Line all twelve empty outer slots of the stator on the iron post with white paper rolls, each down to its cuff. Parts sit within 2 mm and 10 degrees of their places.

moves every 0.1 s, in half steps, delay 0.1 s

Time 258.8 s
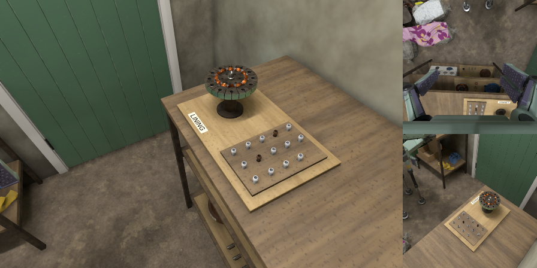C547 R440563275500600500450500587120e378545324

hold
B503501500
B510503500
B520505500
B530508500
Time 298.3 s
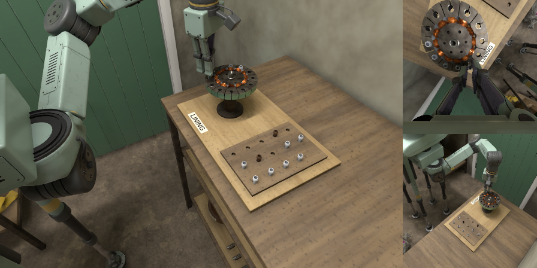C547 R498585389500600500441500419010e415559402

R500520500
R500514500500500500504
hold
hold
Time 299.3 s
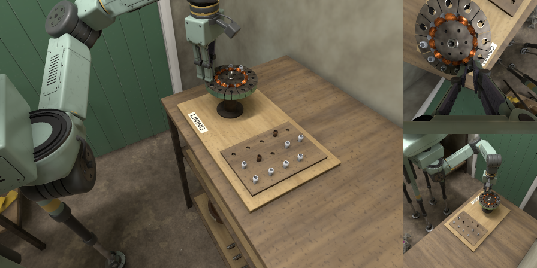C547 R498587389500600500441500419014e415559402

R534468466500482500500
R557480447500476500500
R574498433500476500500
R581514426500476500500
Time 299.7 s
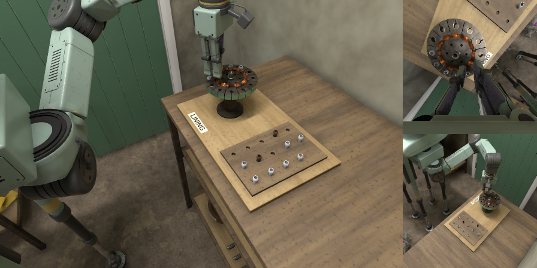C547 R507582381500600500453500412018e427552398

R583522424500476500500e593500487
R583530424500476500500e595512488
R580538427499476499500e593522487
R577544430500476497500e589528485
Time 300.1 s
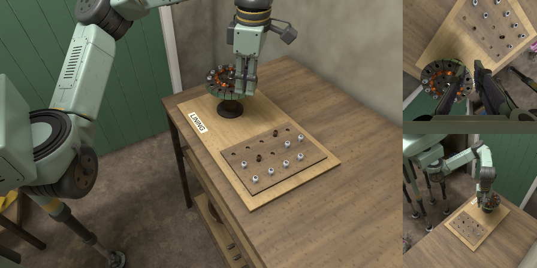C547 R525587365499600500469500405018e447553395

R574552433501476499500e584524479
R565558438500476500500
R553560451499476499500
R534556469500476497500
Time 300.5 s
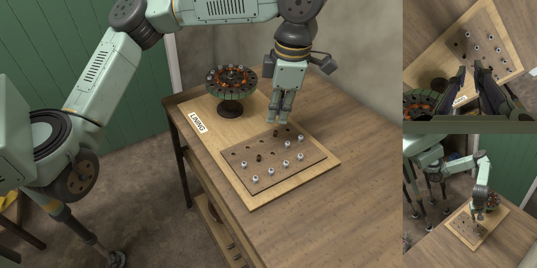C547 R540598351499600500487500401018e463557390

R520550483500478497500
R507534493499486499500
R503522497
R501510501
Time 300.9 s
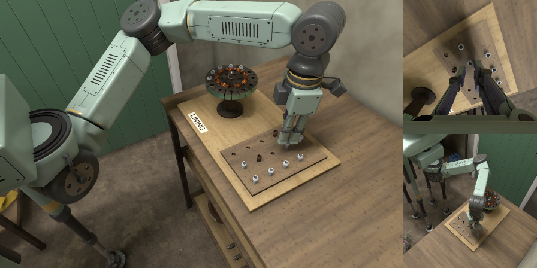C547 R543607347499600500500500400018e465559390

R500506503
hold
hold
hold
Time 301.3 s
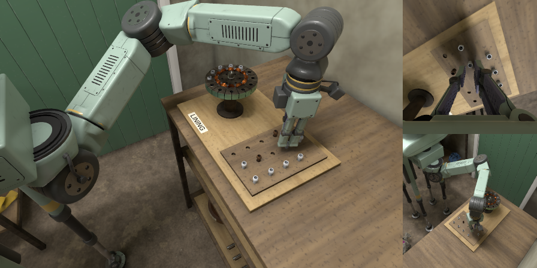C547 R543609348500600500500500400018e465560390

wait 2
R499510499
R499520499500500500490
R500516500
R500506500
hold
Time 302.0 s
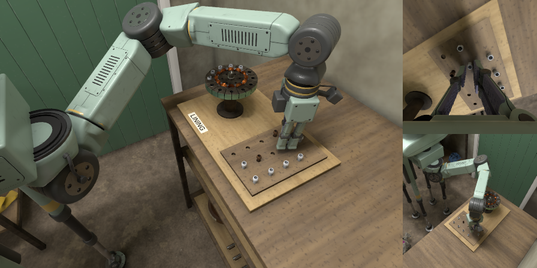C547 R543611347500600500500500400011e465561391

hold
hold
R501500499500500500497
hold
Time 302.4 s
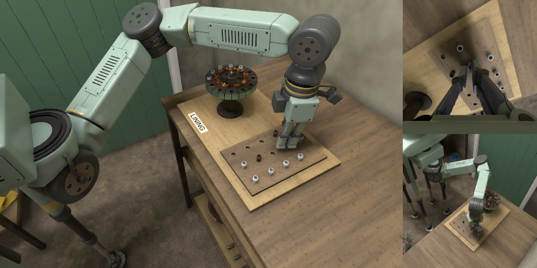C547 R543611347500600500500500400010e465561391

R500500500
hold
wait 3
R500488500
R499474501
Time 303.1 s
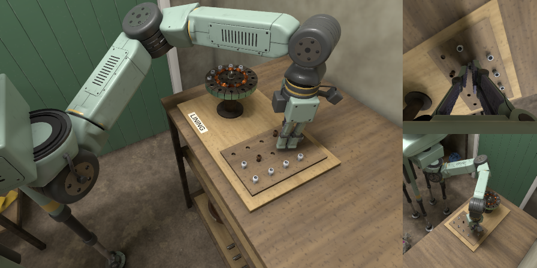C547 R543611347500600500500500400010e465560391

R491456506
R482442515e486492503
R462432529e472502517
R445428543e452494522
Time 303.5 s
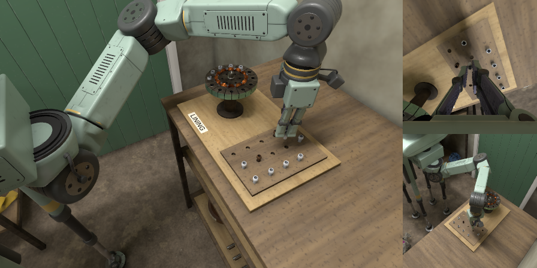C547 R539599351500600500500500400010e461559392

R435432550e438482522
R427438555
R425448557
R420450562
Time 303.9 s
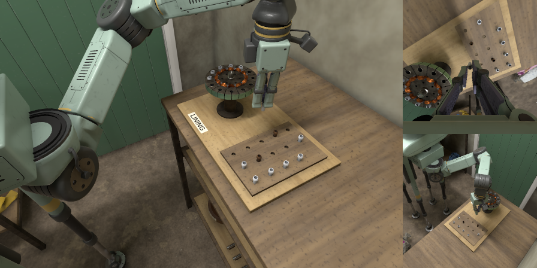C547 R524585362501600500500500400010e446555397

R419456560e416486512
R419464560e416488509
R423476559
R430490555
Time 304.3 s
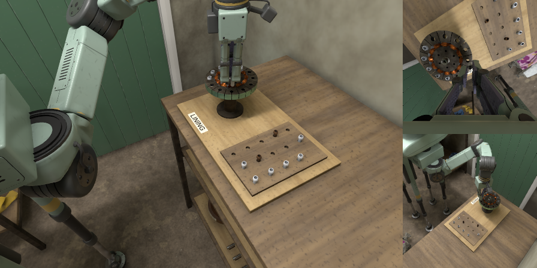C547 R507577375501600500500500400010e428554400

R447508541
R466522525
R484526513
R496520504
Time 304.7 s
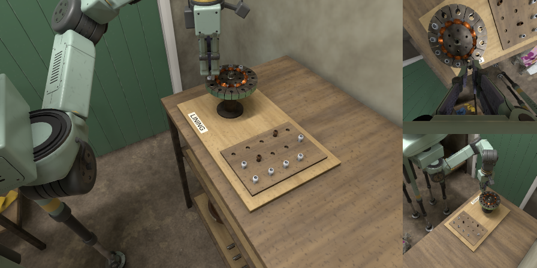C547 R499581381500600500500500400010e420558402

R500512500
R501506499
R500502500
hold
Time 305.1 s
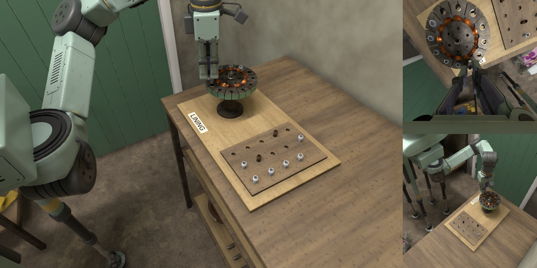C547 R499582381500600500500500400010e420559402

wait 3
R500510500
R500518500
R500524500
R500524500
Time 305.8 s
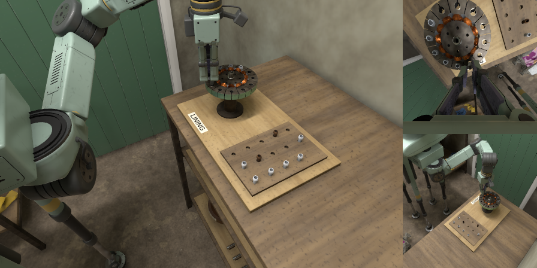C547 R499585381500600500500500400010e419560403

R500522500
R500514500500500500504
R500506500
hold
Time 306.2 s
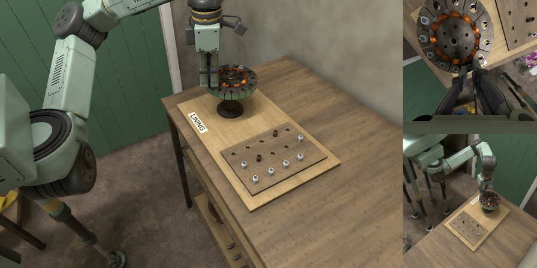C547 R499589381500600500500500400013e418562404

hold
hold
hold
R500490500
R504478499500500500504
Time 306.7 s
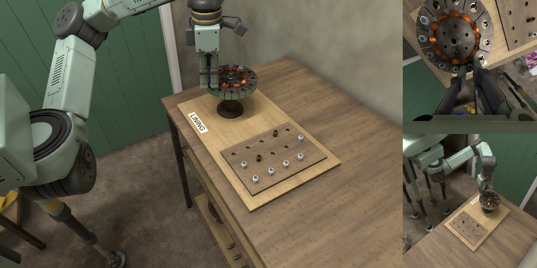C547 R499588381500600500500500400014e419562403

R520468489500494500500
R541468476500486500500
R570480462500484500500
R589498451501484499500
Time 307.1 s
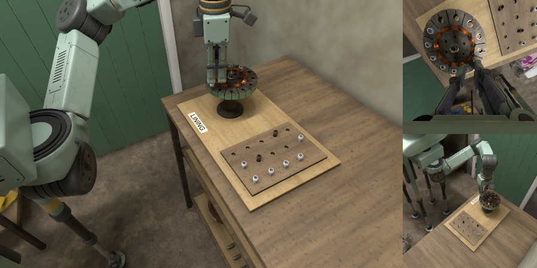C547 R507582376500600500508500400018e428555400

R598514446501484499500
R598524446501482499500
R595530448500482500500
R594536447499484499500
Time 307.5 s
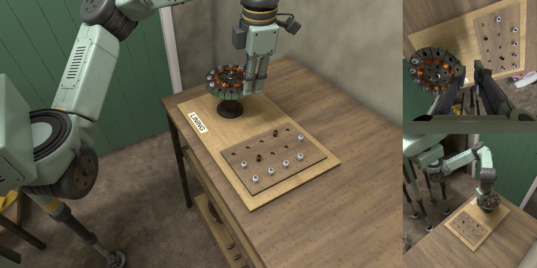C547 R528586365499600500520500402018e447552394

R592546448500484497500e586516471
R588552453500484497500e591540478
R578558457500484497500e582546481
R562560467501484499500
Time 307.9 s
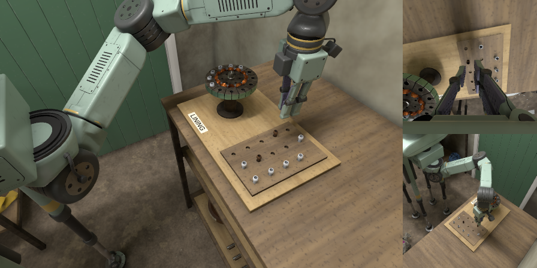C547 R547597355499600500532500405018e466558389

R543556478501482499500
R524550487499484499500
R510536496499490499500
R501522499
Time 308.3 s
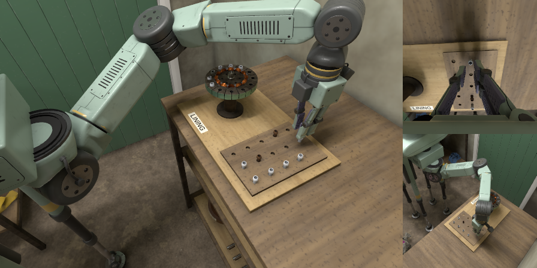C547 R553607351499600500542500409018e472562387

R499512499
hold
R501504501
hold
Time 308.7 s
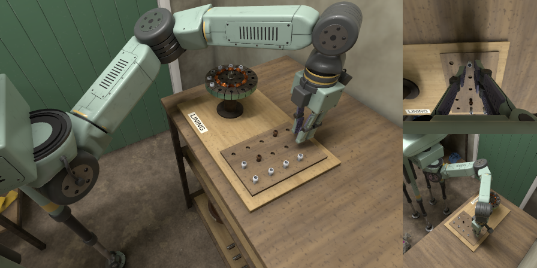C547 R553609351500600500542500409018e472563387

hold
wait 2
R500510500
R500518500500500500490
R500516500
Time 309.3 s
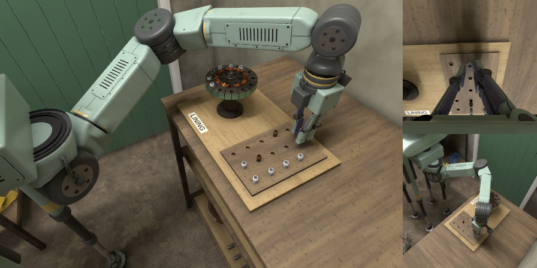C547 R553611351500600500542500409017e472564388

hold
hold
hold
hold
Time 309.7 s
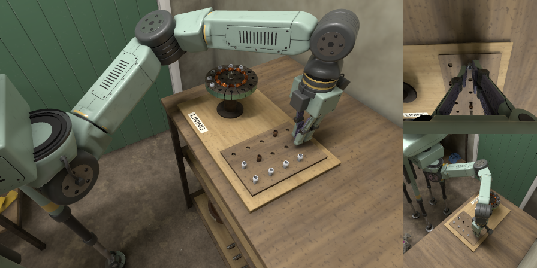C547 R553611351500600500542500409010e472564388

R500500500500500500497
R500500500500500500497
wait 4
R500488500
R499474501
R490456504
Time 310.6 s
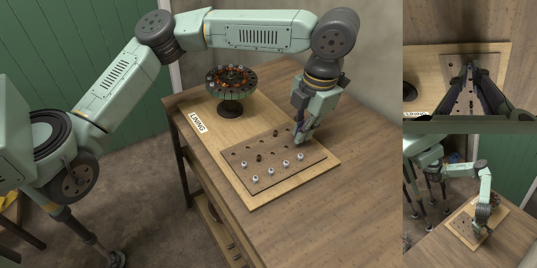C547 R553609351500600500542500409010e472563388

R479442510
R459430521
R442430529
R428432535
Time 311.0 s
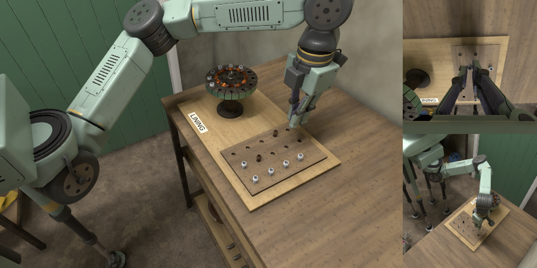C547 R545595356500600500542500409010e464556389

R421440536
R416446540
R413450540
R412456542
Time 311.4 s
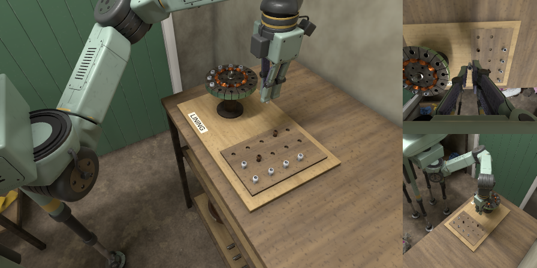C547 R527583364501600500542500409010e447551394

R409462545
R415476542e425508521
R422490538e431516521
R440508528
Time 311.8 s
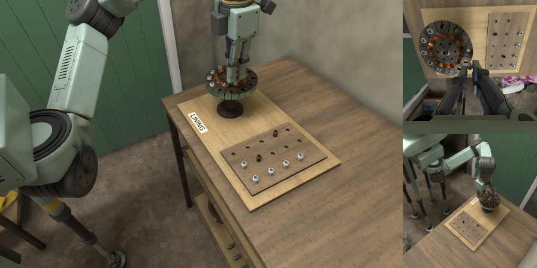C547 R509577372501600500542500409010e430552398

R463522517
R483526508
R496520504
R500512500
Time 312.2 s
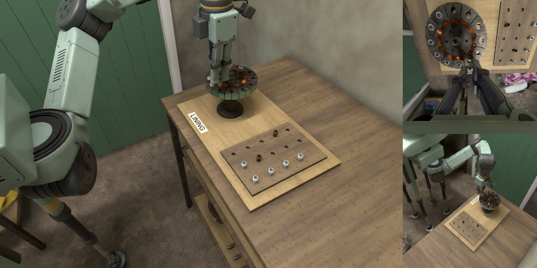C547 R504581375500600500542500409010e425555401

R500506500500500500500
hold
hold
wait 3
R501510501
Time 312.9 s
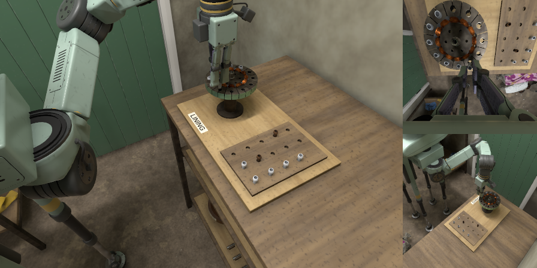C547 R504582375500600500542500409010e425556401

R501520501
R501526501
R501524499
R500520500
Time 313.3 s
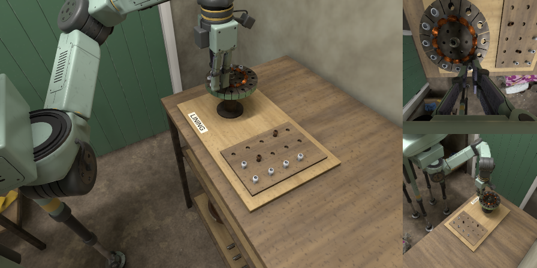C547 R504587375500600500542500409010e424558402

R500514500500500500504
hold
hold
hold
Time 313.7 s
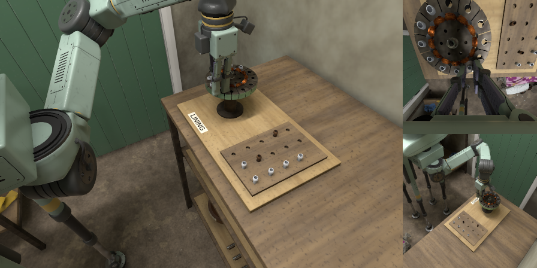C547 R504589375500600500542500409014e424559402

R500490500
R500478497500498500504
R504468482500490500500
R510466459500482500500
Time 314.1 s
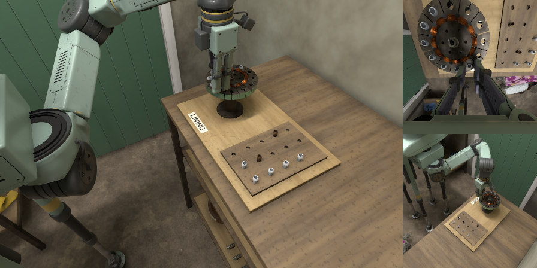C547 R504585373500600500545500411018e425556401

R520482429500478500500
R526506407500478500500e543470478
R528526400500478500500e559496489
R525538405500478500500e572520499
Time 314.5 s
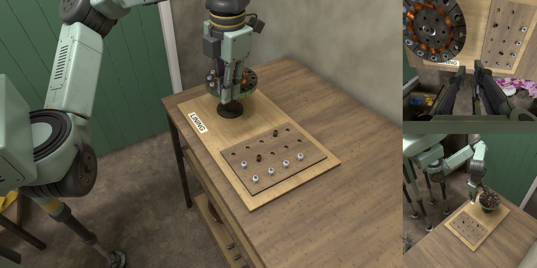C547 R509585355500600501559500419018e434550397

R526548410500478500500e575526499
R523556415499478499500e572528496
R520562427499478499500e562532498
R515564444499478499500e545520495
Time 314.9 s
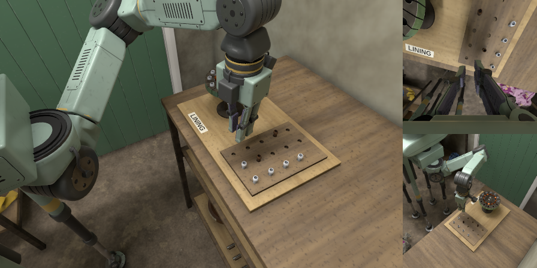C547 R515597337500600501571501430018e450556396

R510558462497476500500e525514497
R504546482499478499500e517522503
R501532493500488500500e514530509
R501520499500496500500e511526509
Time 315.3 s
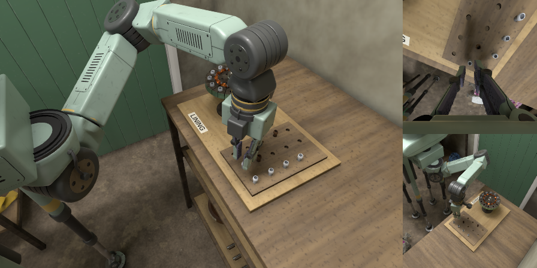C547 R516607332500600500581500441018e455561396

R501512501e507518507
R500506503
R500502500
hold
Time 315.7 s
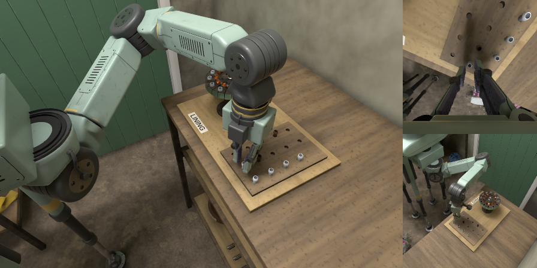C547 R516609332500600500581500441018e456563397

R500500500
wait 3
R500510500
R500520500500500500490
R499516501
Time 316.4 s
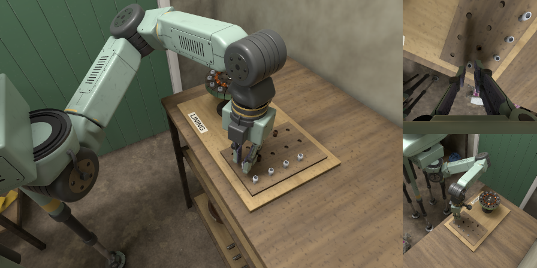C547 R516610332500600500581500441018e456564397

hold
R500500500
hold
hold
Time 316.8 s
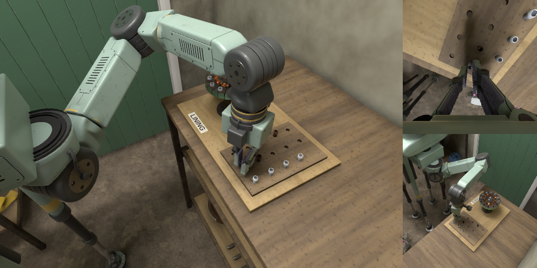C547 R516611332500600500581500441010e455564397

R500500500500500500497
hold
hold
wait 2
R500488500
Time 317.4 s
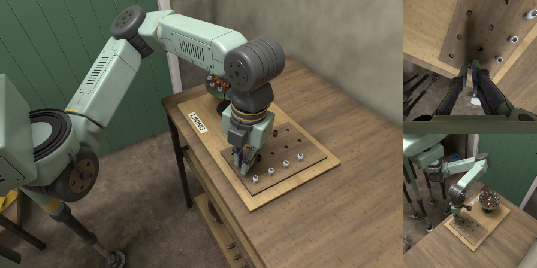C547 R516611332500600500581500441010e455564397

R500474500
R500456508
R498440518
R495426538
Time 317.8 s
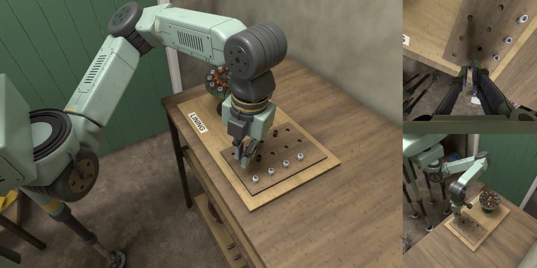C547 R516603334500600500581500441010e454560397

R494422557
R492424572e465494510
R492432578
R491438588
